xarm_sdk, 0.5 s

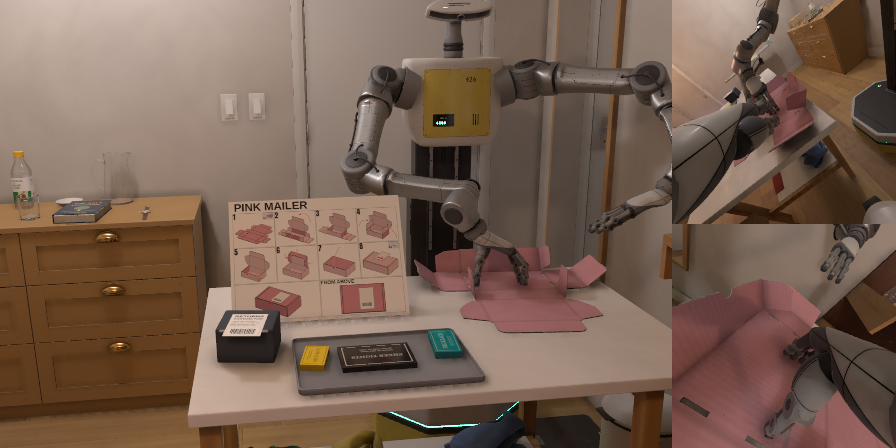R 627 2 16, 1 2 -100, 3 100 2, 104, tips 9 -7 133, 25 113 135, 6 114 135, -11 114 131. L 610 365 110, 0 -11 -99, 3 99 -11, 39, tips 30 -104 102, 29 -155 104, 5 -165 110, -19 -157 105. Base. Camera 2360 -526 633, -97 6 -25, 6 100 -2
right.set_servo_cartesian([627.5, 1.8, 16.5, 178.6, 0.8, 178.3])
right.set_gripper_position(850)
right.move_thumb(9.2, -7.5, 132.7)
right.move_index(24.7, 112.8, 134.7)
right.move_middle(6.4, 114.3, 135.2)
right.move_ring(-11.5, 113.8, 131.1)
left.set_servo_cartesian([610.1, 364.5, 109.9, -173.9, 0.0, 178.2])
left.set_gripper_position(324)
left.move_thumb(30.3, -104.3, 101.5)
left.move_index(28.6, -154.8, 104.3)
left.move_middle(4.6, -165.2, 110.2)
left.move_ring(-18.9, -157.1, 104.7)
base.move(0.0, 0.0, 0.0)

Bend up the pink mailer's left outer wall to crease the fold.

right.set_servo_cartesian([625.0, -0.6, 4.3, 179.9, -0.1, 178.4])
right.set_gripper_position(738)
right.move_thumb(9.8, -6.0, 133.3)
right.move_index(24.7, 112.6, 134.7)
right.move_middle(7.4, 109.3, 136.3)
right.move_ring(-11.6, 114.5, 130.9)
left.set_servo_cartesian([602.7, 412.4, 12.5, -173.9, 0.0, 178.3])
left.set_gripper_position(320)
left.move_thumb(30.0, -104.1, 101.7)
left.move_index(28.5, -154.8, 104.2)
left.move_ring(-18.9, -157.4, 104.1)
base.move(0.0, -0.1, 0.0)
